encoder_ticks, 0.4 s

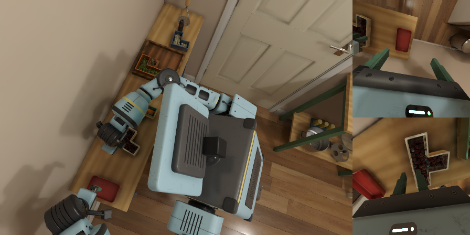R joints 143 0 -100 76 -68 85 84, 511 64 85, 0 0 -100, -18 -98 0, 26. L joints 8 136 47 93 132 -98 35, 469 313 274, 0 0 -100, 0 100 0, 110. Torso joints 315. Base. Camera 297 182 1063, 1 -34 -94, -93 -34 12
3673,2048,909,2909,1270,3019,2998,26,2136,3600,2585,3101,3548,935,2441,110,315,0,0,2048

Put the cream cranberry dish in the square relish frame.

3658,2057,898,2932,1255,2997,3009,26,2135,3600,2585,3101,3548,935,2441,110,315,0,0,2048
